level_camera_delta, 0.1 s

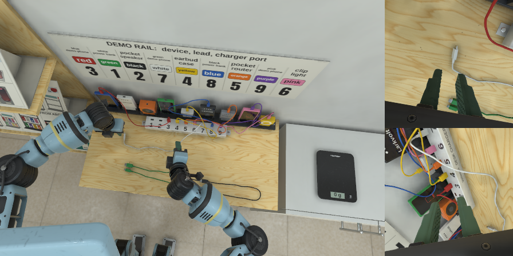R -63 978 224, -10 62 78, -23 75 -62, 26. L -329 1019 299, 0 100 -2, 100 0 -5, 22. Base. Camera 1123, 0 95 30, 100 0 0

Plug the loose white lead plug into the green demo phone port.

R490491489491515527500 L505533529503496501500
